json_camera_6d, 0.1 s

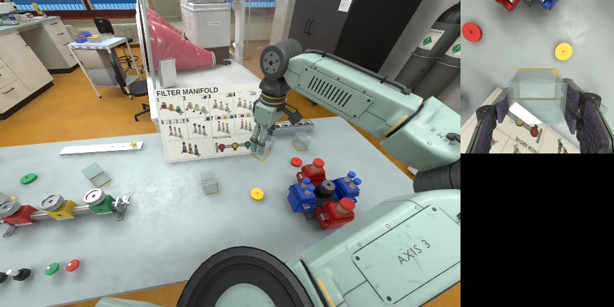R 109 -36 534, -1 69 72, -63 56 -54, 64. Base. Head 11 46. Camera 547, 0 -70 -72
{"arm": {"position": [0.109, -0.036, 0.534], "rotation": [0.776, 0.460, -0.431, -0.630, 0.558, -0.539], "gripper": 0.064}, "base": [0.000, 0.000, 0.000], "head": [0.201, 0.801]}

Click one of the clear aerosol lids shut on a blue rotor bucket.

{"arm": {"position": [0.140, -0.030, 0.489], "rotation": [0.913, 0.296, -0.280, -0.407, 0.657, -0.635], "gripper": 0.055}, "base": [0.000, 0.000, 0.000], "head": [0.200, 0.801]}
